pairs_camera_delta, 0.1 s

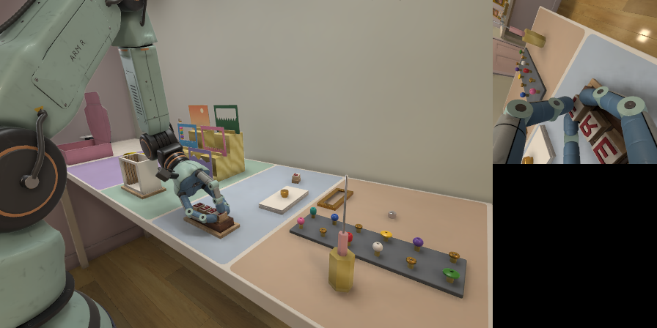R -61 106 558, 67 64 -39, -34 72 60, 16, tips 0 -10 142, 18 5 145, -18 5 145. Base. Camera 301, -6 -96 -29

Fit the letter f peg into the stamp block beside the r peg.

position x=+0 y=-5 z=-1 grip=+6 thumb thumb_x=+0 thumb_y=-5 thumb_z=+0 index index_x=+3 index_y=+2 index_z=+0 middle middle_x=-3 middle_y=+2 middle_z=+0
